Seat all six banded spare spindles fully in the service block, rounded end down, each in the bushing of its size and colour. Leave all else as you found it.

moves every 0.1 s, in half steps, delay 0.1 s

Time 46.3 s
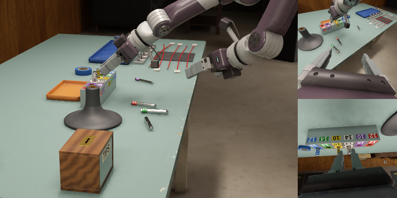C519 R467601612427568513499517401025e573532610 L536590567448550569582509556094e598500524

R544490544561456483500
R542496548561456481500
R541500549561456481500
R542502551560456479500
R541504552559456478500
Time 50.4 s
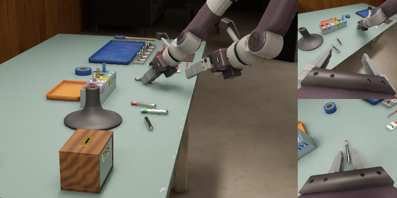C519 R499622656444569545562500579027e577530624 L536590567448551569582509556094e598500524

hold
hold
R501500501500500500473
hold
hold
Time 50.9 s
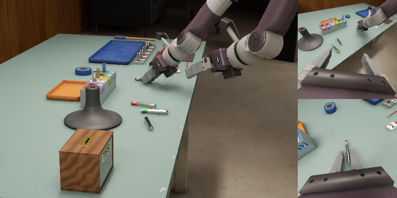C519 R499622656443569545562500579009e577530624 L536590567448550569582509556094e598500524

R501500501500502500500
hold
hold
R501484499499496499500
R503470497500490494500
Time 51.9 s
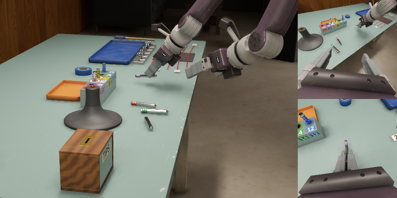C519 R502615649447582519523492597009e578516628 L536590567448550569582509556094e598500524

R516494468496452482500
R518494469495452486500
R519496468493450487500
R522498462492440488500
R527500455490432490500
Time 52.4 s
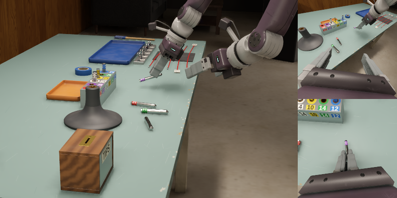C519 R506614640455589491475497597009e575509633 L536590567448550569582509556094e599500524

R530500453489428494500
R530500453486426497500
R528500454484426501500
R527502455481426507500
R528506454479428509500
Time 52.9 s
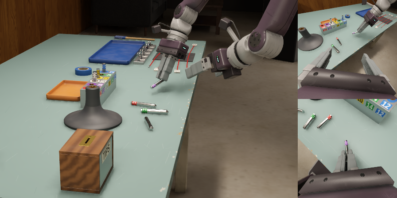C519 R513615628473585455421507561009e574513639 L536590567448550569582509556094e598500524

R527510455477430513500
R524514461475436518500
R522516468475444518500
R516518479480458514500
R510516488486472511500
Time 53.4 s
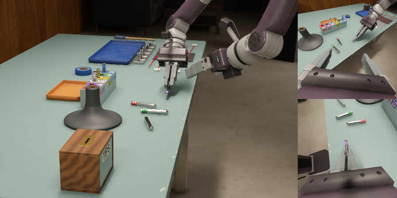C519 R518619620490572432402503517009e569527643 L536590567448551569582509556094e599500524

R507510493493486507500
hold
hold
R501498499
hold
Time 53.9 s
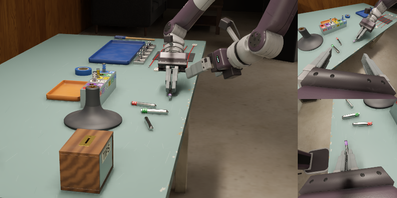C519 R518620619492570429401500511009e569531644 L536590567448550569582509556094e599500524

R501504499
R500508497
R500508497
R501506499
R503504500
R503506500
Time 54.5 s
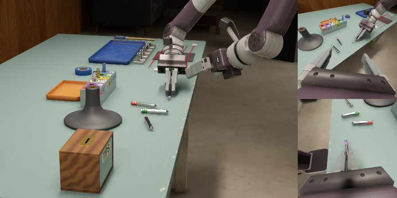C519 R518622619492569428401500511009e568532644 L536590567448550569582509556094e599500524

R501498499500500500500
hold
hold
hold
hold
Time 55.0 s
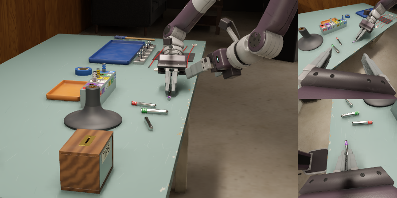C519 R518622619492569428401500511009e568532644 L536590567448551569582509556094e598500524

hold
R503498500500500500518
hold
hold
hold
hold
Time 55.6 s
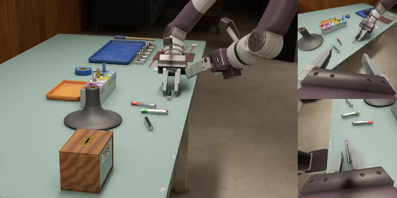C519 R518622619492569428401500511027e568532644 L536590567448551569582509556094e599500524

hold
R501476499 L495502515494508497460
R503454503503506500500 L486508535487518495460
R504440521509528495500 L474518563482528492461
R507434543516550491540 L465526585478534488500
R511434564517566489540 L460534598476538489500
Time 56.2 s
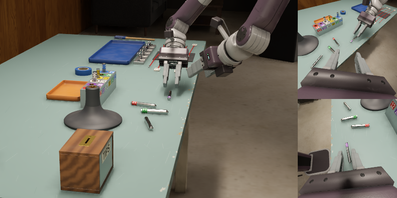C519 R518613622484572433403502525027e574518644 L532593577461559570590510542040e589501531

R516438575516574491540 L458536601479540489500
R517442583513578493537 L459540599481540488500
R519444584511578497500 L459546594482540490500
R520448585507578502500 L464552584486538491500
R519450584503578506500 L473556570489534491500
